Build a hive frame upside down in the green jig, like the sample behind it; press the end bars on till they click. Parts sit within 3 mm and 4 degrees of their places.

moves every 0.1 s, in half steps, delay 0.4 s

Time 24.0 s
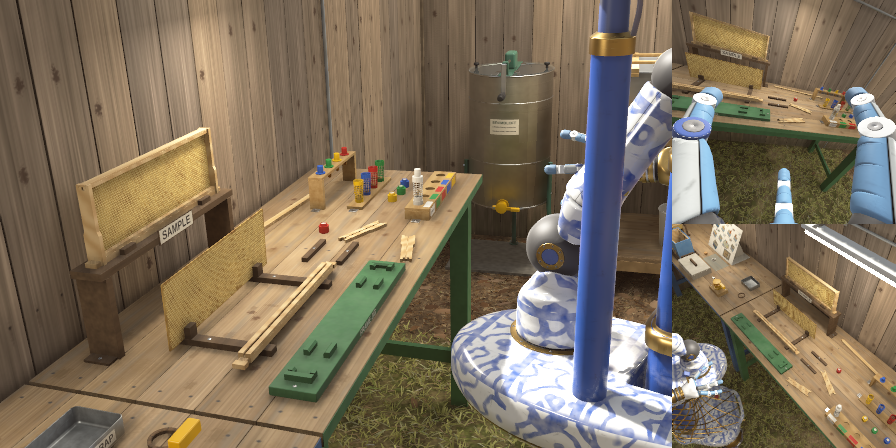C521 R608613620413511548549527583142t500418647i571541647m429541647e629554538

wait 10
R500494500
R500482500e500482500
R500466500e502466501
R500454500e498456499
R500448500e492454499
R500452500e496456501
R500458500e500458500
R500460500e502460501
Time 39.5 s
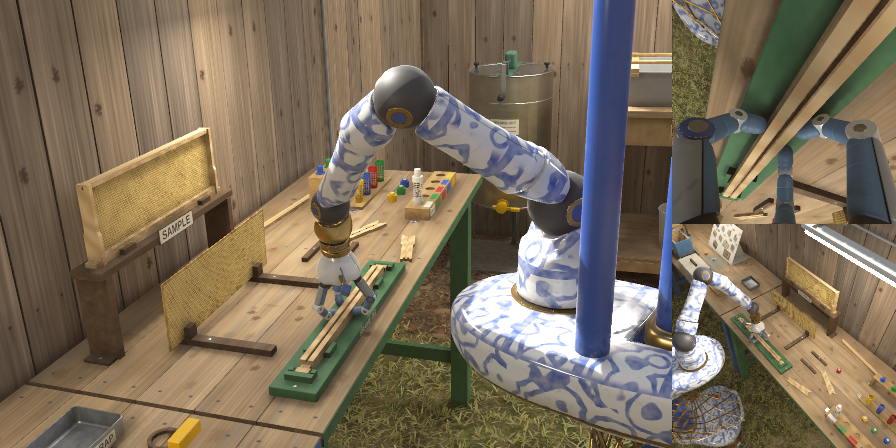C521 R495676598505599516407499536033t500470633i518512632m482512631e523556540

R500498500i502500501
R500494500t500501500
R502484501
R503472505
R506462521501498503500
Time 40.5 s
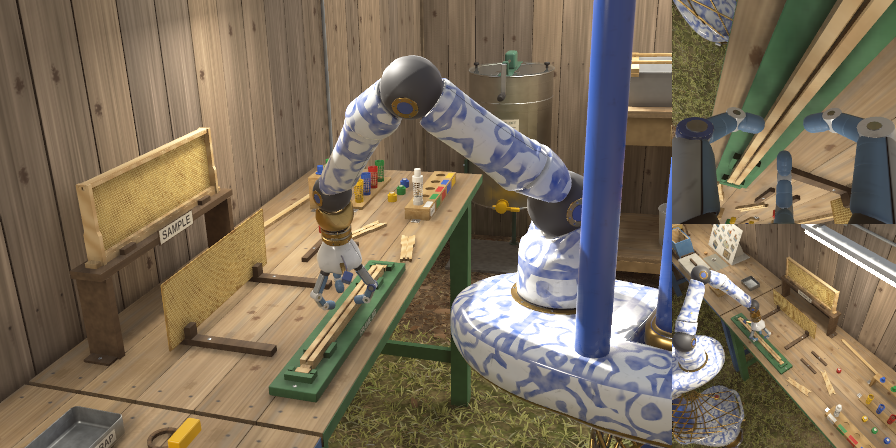C521 R495670601504599516406498535047t500469632i528516633m473516632e526552541

R531488607506494508500e511492575
R533490605506494508500e517494579
R538494603503494505500e517500579
R541496601501494503500e515508578
R543498600498492499500e512516580
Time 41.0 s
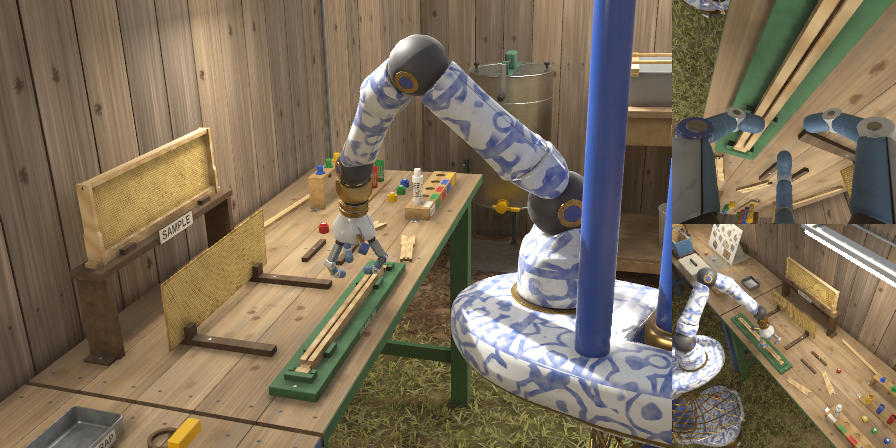C521 R502663628493598521405487530047t500469632i528516633m473516632e531546560

R548502599495492496500e510524579
R550506598491492495500e510534581
R553508595487492494500e511544583
R558512594486490491500e512552586
R558516588484490491500
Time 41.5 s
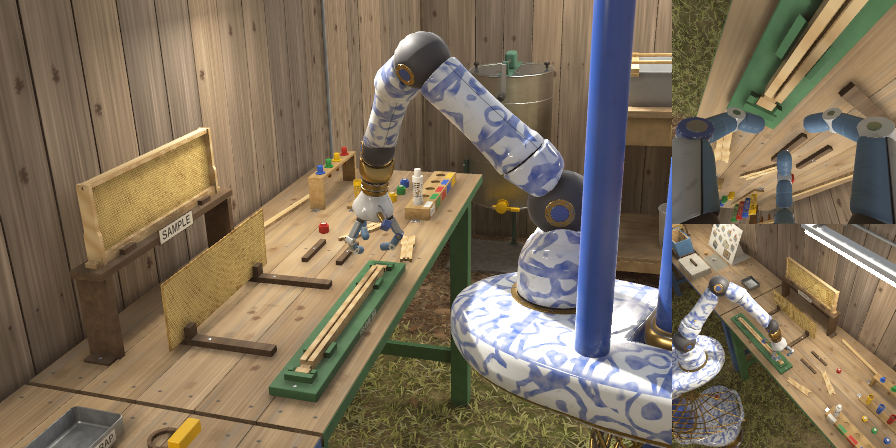C521 R513663655491598519404486524047t500469632i528516633m473516632e534549582

R553522578486492491500
R545528563488494492500
R530530543491494495500
R519530525495496496500
R509524511
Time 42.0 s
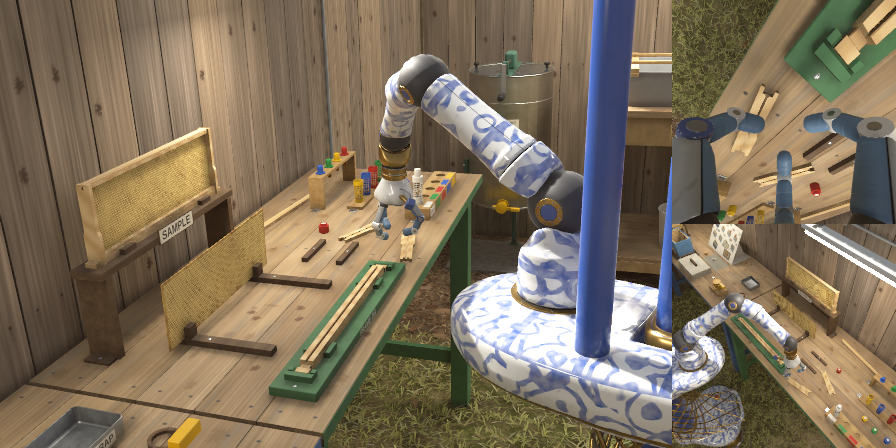C521 R528667679497600504401496517047t500469632i528516633m473516632e538564605

R501516503
hold
hold
R500500500
hold
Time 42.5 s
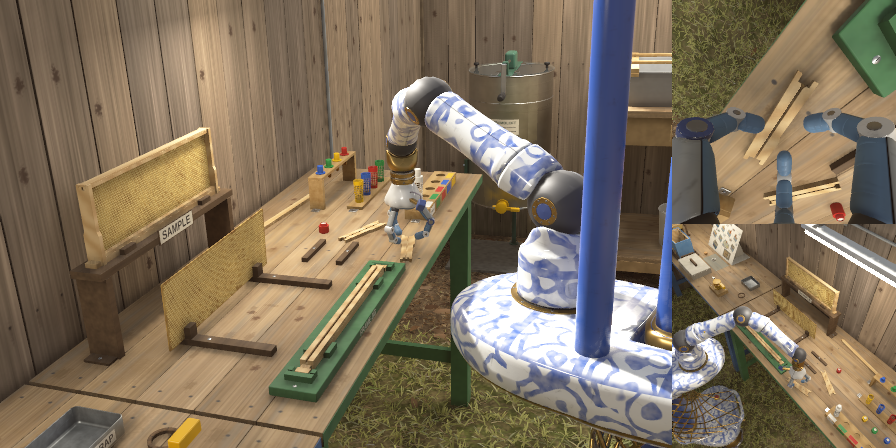C521 R533674685500600499401500514047t500469632i528516633m473516632e541573614

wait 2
R499504497
R499508497
R499514497499500502500
R499520497
R499522497
R498522499
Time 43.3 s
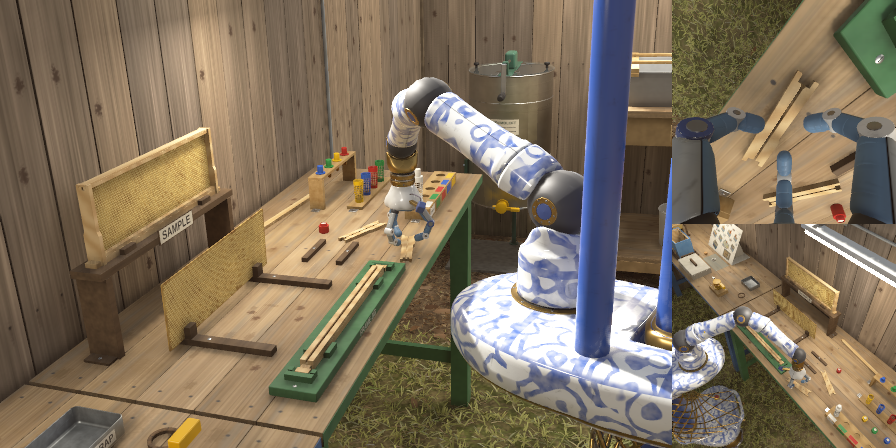C521 R533675685500600499401500514047t500469632i528516633m473516632e540574614

R498520499
R500516500
R500512500
R500508500
hold
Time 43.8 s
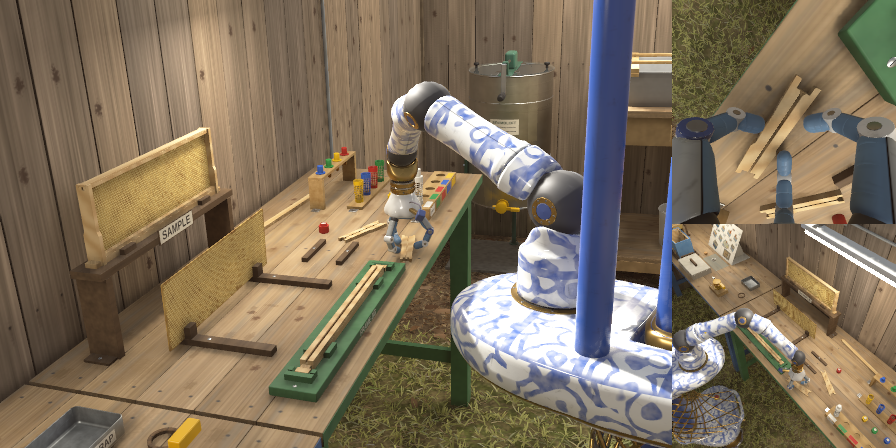C521 R532680685499600499401499514047t500469632i528516633m473516632e540577615

hold
Ri500501500
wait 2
Rt500504500i496498500m504497500
R500500500
hold
Ri496498500m504498500
R500502500i496498500m500500501
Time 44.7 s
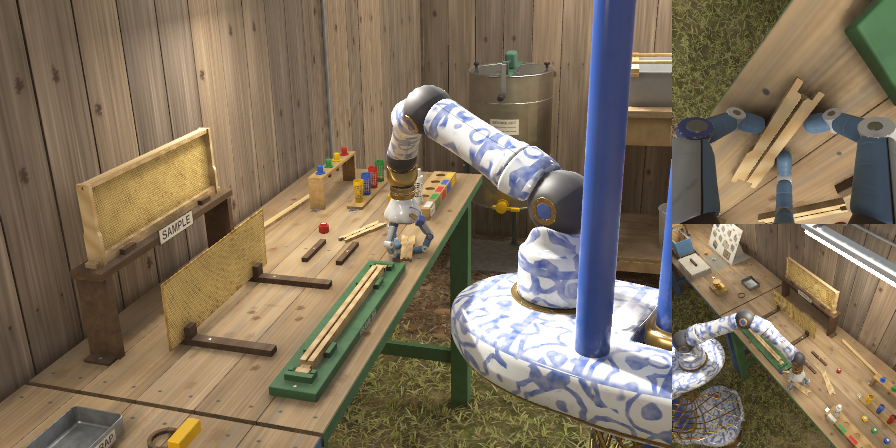C521 R532682685499600499401499514047t500469632i527516632m473516632e540578616

Rm499500500
Ri496497500
Ri496497500
Ri500499500m500500501
Rt500503499i498498499m503498499
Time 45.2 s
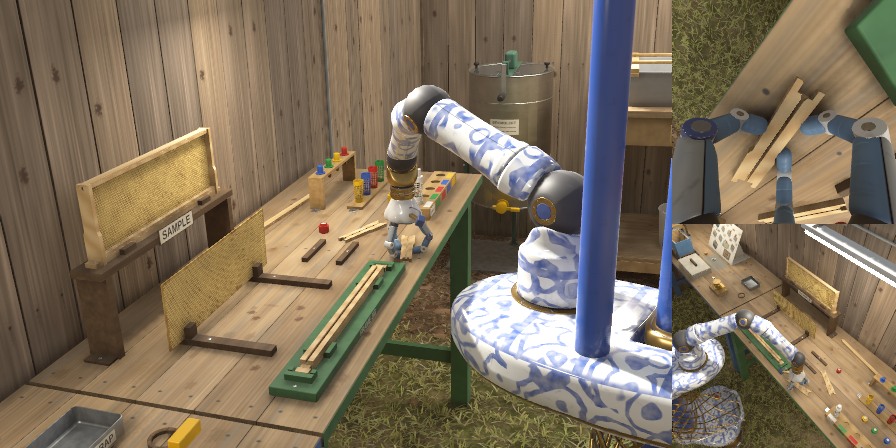C521 R532682685499600499401499514038t500472632i523514632m477514632e540577616

Rt500505498i496497497m506496497
Rt500506498i495496497m506496497
Ri494496497
Ri496496498
R500500500
R500496500
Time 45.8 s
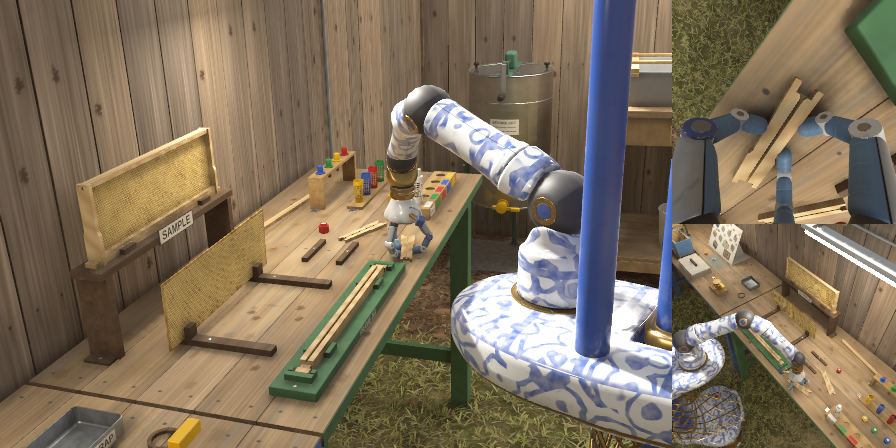C521 R532682685499600499401499514035t500472632i520512632m479513631e540578616

R500492500499502502500i498495498m502496499e495500496
R500480500e496494494
R499468497500498500500e501482492
R501456492499494497500
R502450486498488493500i499494499m501496499
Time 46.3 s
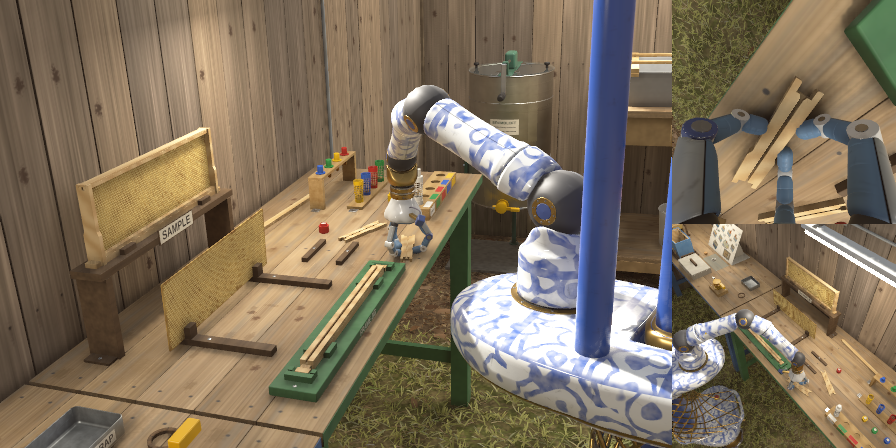C521 R532682685499600499401499515032t500473632i518512631m480513631e540577615

R500450479497480489500
R498452472498474487500
R500456468497470484500
R500460466495468482500
R500464466495468482500
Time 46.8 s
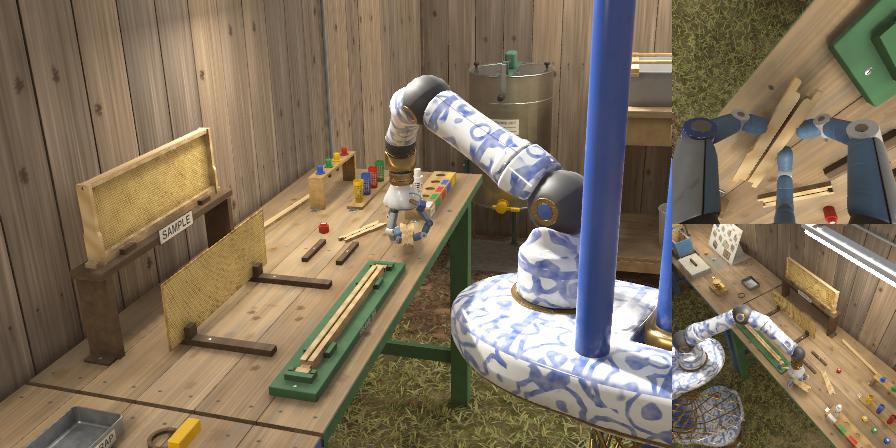C521 R533670682503600498400503505032t500472633i518512632m481513631e539570611

R498464468495468482500t500506497m500495499
R500466468496468480500
R499468470496468480500
R498470472496468480500e479488462
R496472473498468480500
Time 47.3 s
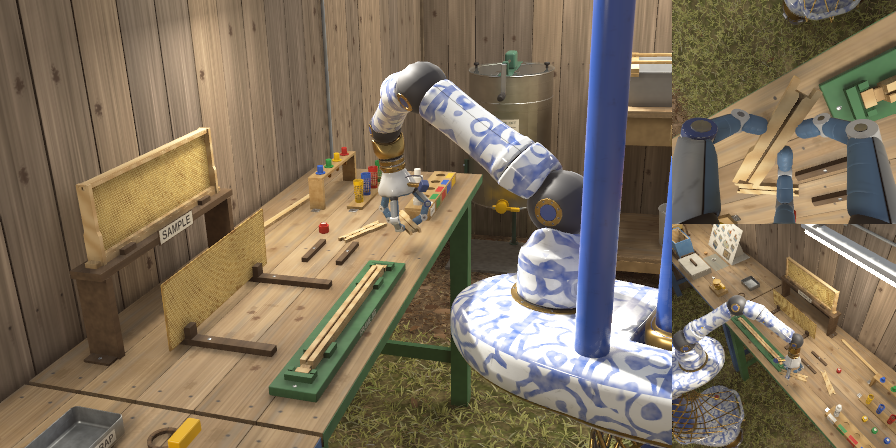C521 R533661674517598498404516479032t500472633i518512632m481513632e536564603

R496474473498468480500
R498474474497468478500
R497474476497468478500
R497476478497470478500
R497478478497470478500
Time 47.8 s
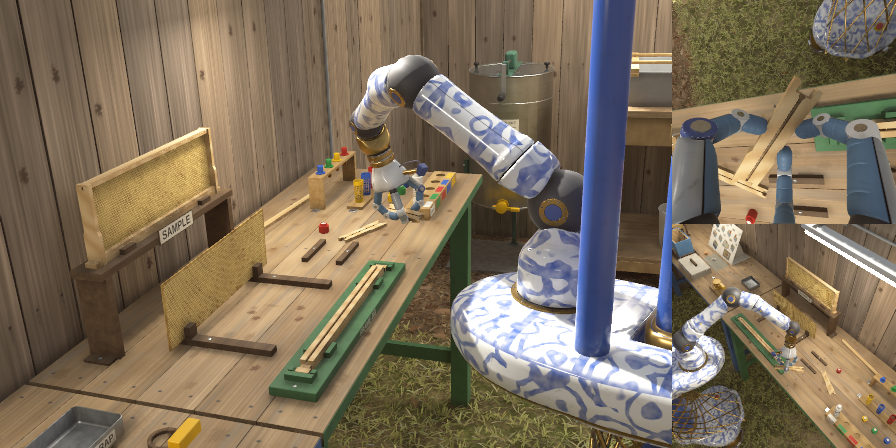C521 R533651665536593504421533448032t500472632i518512632m480512632e531559591

R497480478497470478500
R496480480499470477500
R495482482499470477500
R495484482497470476500
R495484484497472476500
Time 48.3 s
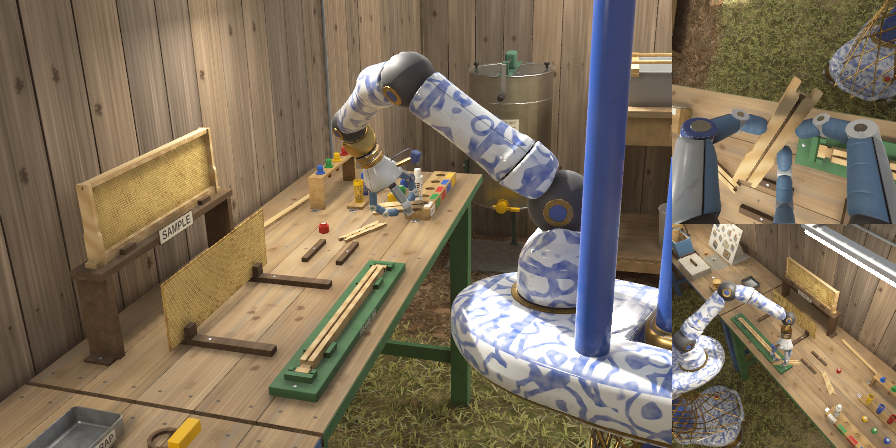C521 R533645660551585514448544427032t500472632i518512632m480512632e528556582

R493484483499472477500e483506461
R493486483500472475500
R492488485500472475500
R494490487500472475500
R492492487500472473500t500507497i500495498m499496499
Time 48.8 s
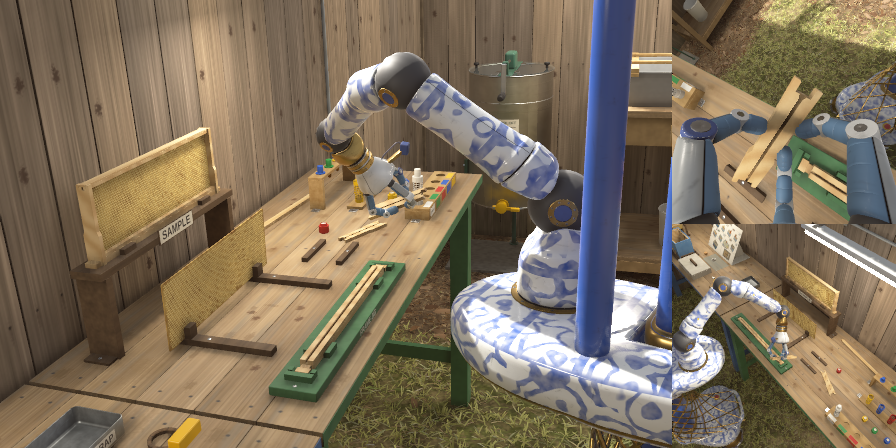C521 R532640656562573529481550416032t500472632i518512632m480512632e524556572

R492492487498474472500
R491492489500474473500
R491494489500474473500
R489494488500474473500
R490496491500474473500
